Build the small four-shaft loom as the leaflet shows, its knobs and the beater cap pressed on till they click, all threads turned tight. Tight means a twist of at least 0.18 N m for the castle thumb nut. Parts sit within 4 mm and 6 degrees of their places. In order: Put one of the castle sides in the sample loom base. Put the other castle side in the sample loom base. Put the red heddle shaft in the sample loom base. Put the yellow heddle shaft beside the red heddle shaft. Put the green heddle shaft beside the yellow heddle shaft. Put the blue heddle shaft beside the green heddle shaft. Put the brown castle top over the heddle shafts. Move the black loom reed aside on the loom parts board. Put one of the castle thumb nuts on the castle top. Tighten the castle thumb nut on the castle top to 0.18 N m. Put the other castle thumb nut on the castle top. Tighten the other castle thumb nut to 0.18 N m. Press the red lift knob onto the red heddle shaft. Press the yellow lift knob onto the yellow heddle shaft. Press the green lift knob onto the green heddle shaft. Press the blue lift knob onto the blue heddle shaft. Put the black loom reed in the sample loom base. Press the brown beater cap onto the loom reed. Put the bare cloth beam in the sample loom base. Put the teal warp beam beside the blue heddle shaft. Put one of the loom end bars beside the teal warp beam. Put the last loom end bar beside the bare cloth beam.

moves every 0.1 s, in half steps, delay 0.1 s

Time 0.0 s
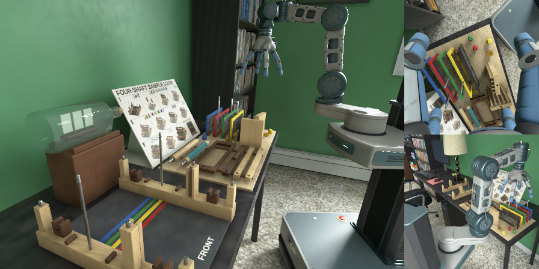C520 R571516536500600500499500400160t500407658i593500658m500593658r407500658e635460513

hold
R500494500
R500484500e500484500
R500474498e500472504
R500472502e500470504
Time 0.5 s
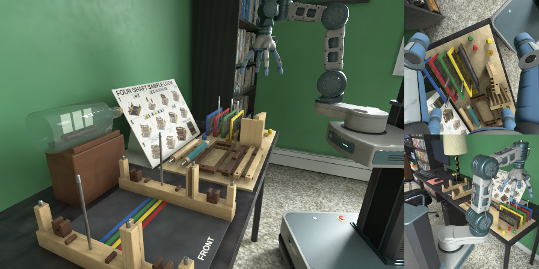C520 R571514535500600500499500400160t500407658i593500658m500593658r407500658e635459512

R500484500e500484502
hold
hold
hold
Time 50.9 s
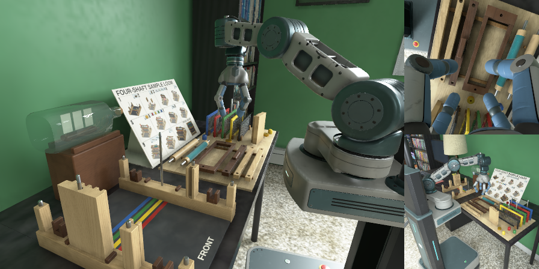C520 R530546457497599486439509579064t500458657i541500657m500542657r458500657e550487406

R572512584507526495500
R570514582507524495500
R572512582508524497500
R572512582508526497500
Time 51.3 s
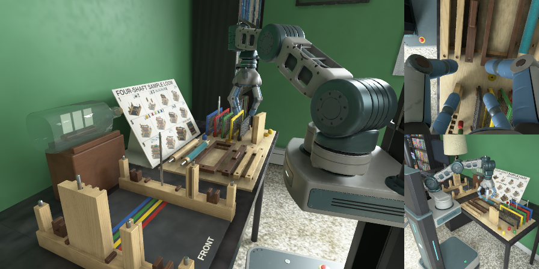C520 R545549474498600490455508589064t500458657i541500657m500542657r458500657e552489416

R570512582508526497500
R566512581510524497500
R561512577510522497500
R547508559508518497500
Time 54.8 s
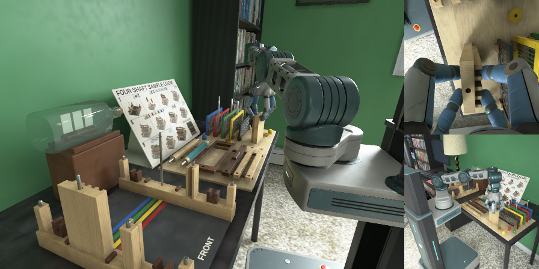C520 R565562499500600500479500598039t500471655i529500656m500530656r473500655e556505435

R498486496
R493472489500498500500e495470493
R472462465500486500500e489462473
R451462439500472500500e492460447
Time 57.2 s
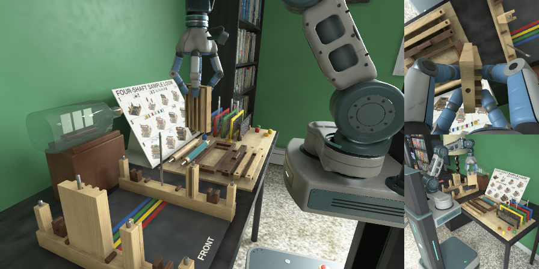C520 R494520411501600501400501502039t500471655i529500656m500530656r473500655e548464374

R437464423498466502500
R441466428498468502500
R449470440498472500500t500530484i454501466m501453465r544501469
R456474447498474500500e505482540
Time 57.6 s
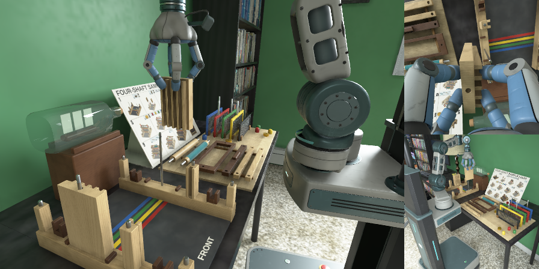C520 R481514395500600501403500477039t500471655i529500656m500530656r473500655e545458371

R458476453498476502500e502488554
R467482462498484502500e487498524
R479494478498492500500e476510471
R493500489e482514454
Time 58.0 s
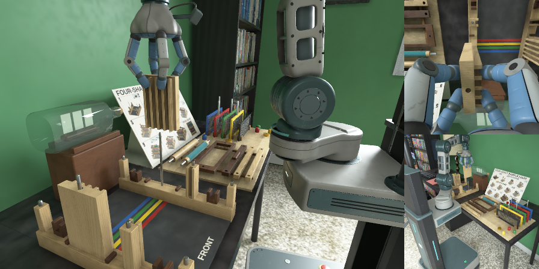C520 R474512387500600500407500464039t500471655i528500656m500530656r473500655e545455379

R500502496e493510475
Re499504494
hold
hold
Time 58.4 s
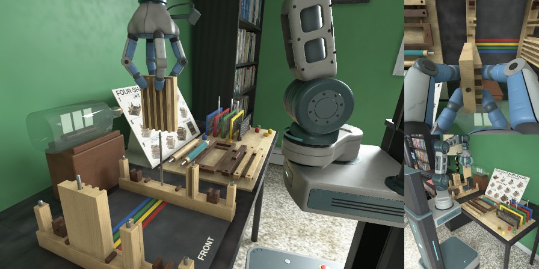C520 R473513386500600500407500463039t500471655i529500656m500530656r474500655e543457373

hold
R498504502500504502500e492508487
R498508504498508502500e485518476
R500512502498508500500i454501466m501453465r542501470e487520477
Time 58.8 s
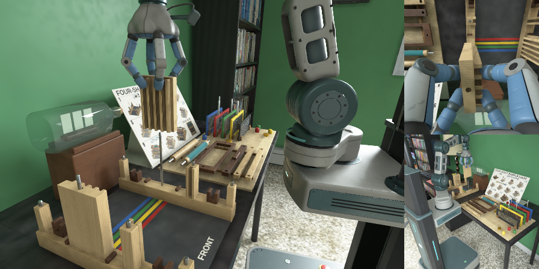C520 R473513386499600499406499465039t500471655i529500656m500530656r474500655e542457372

R500514504
R500514504500504500500
R500512500
R500512500
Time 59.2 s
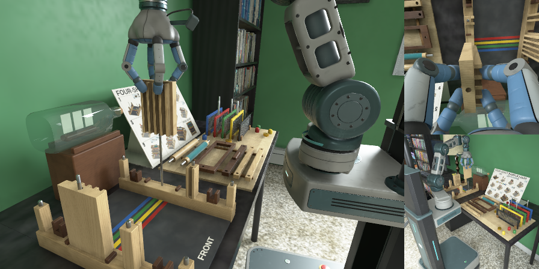C520 R473516387499600498405499468039t500471655i529500656m500530656r474500655e540461369

R500512502i454501466m501453465r542501470
R500512500i454501466m501453465r542501470
R500510500i454501466m501453465r542501470
R500510500i454501466m501453465r542501470
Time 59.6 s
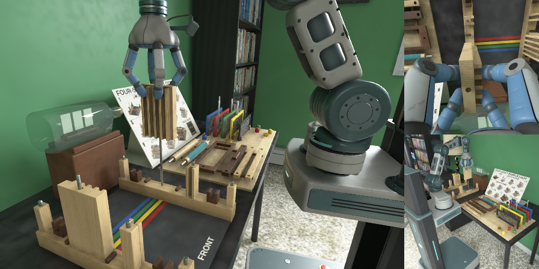C520 R473518386499600498405499469039t500471655i529500656m500530656r474500655e539463368

R500510500i454501466m501453465r542501470
R500498500i454501466m501453465r542501470
Ri454501466m502453465r542501470
Ri454501466m502453465
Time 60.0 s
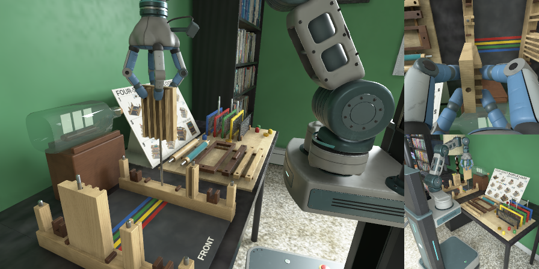C520 R473518386499600498405499468039t500471655i529500656m500530656r474500655e539464367

Rm502453464r542501470
Ri454501466m502453465
Rm502453465
Ri454501465m502453464r542501470
R500496502i454501465m502453464r542501470
Ri454501465m502453464r542501470
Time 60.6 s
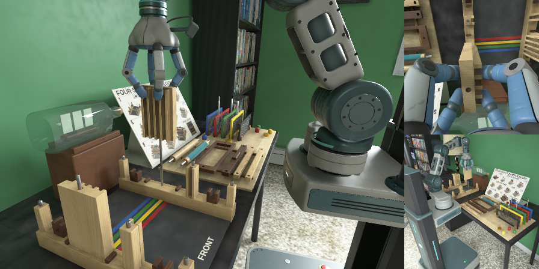C520 R473519386499600498405499469039t500471655i529500656m500530656r474500655e539464367

R500496500m502453464r542501470
R500496496m502453464r542501470
Ri454501465m502453464r542501470
R502500500i454501465m502453464
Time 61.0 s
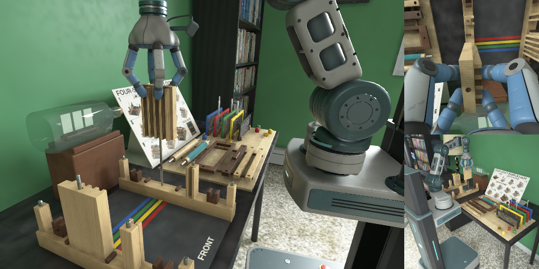C520 R473518386499600498405499469039t500471655i529500656m500529656r474500655e539463368

R502504502i454501465m502453464
R500506500i454501465m502453464
R500508500i454501465m502453464
R500508502i454501465m502453464r542501471
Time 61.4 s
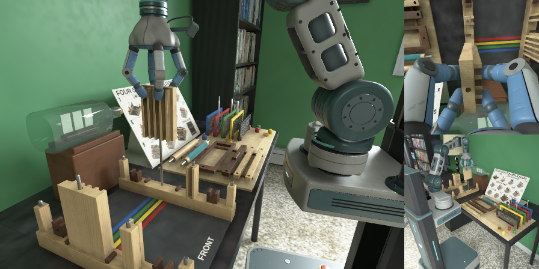C520 R473519386499600498405499468039t500471655i529500656m500529656r474500655e539464367

Rt500529484i454501465m502453464r542501471
R500500500i454501465m502453464r542501471
Ri454501465m502453464r542501471
Ri454501465m502453464r542501471
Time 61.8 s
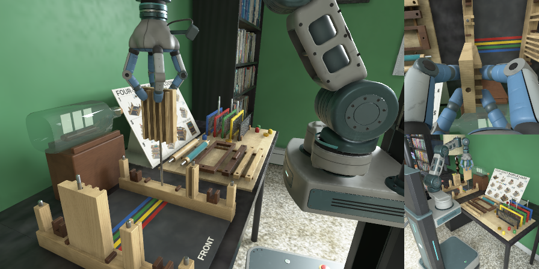C520 R473520386499600498405499469039t500471655i528500656m500529656r474500655e539465367

Ri454501465m502453464r542501471
Ri454501465m502453464r542501471
Ri454501465m502453464r542501471e490496499
Ri454501465m502453464r542501471
Ri454501465m502453464r541501471e486496502
R502512500i454501465m502453464r541501471
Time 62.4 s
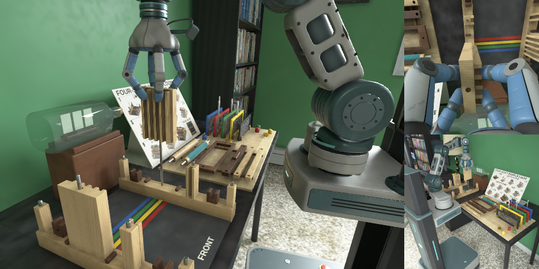C520 R473520386499600498405499468039t500471655i528500656m500529656r474500655e537465367

R500526500i454501465m502453464r541501471
R500544500i454501465m502453464r541501471
R500562500i454501465m502453464r541501471
R500574500i454501465m502453464
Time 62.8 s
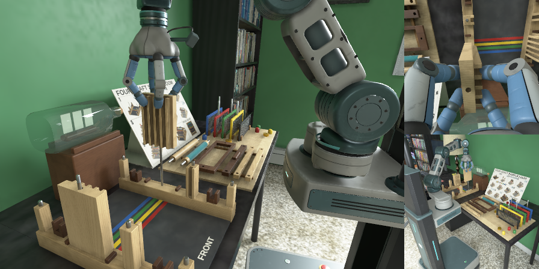C520 R473525386499600498405499469039t500471655i528500656m500529656r474500655e535470365

R500574500i454501465m502453464
R500574500i454501465m503453464r541501472
R500574500i454501465m503453464r541501472
R500564500i454501465m503452464r541501472
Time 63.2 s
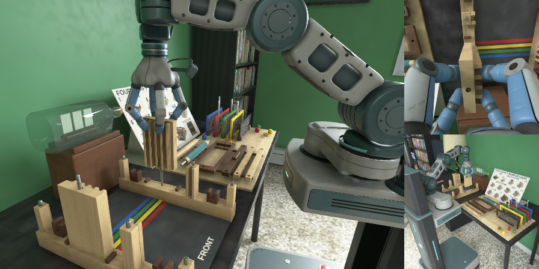C520 R473541386499600498405499469039t500471655i528500656m500529656r474500655e532485364

R500552500i454501465m503452464r541501472
R502538500i454501465m503452464r541501472
R500526500i454501465m503452464r541501472
R500512502i454501465m503452464r541501472
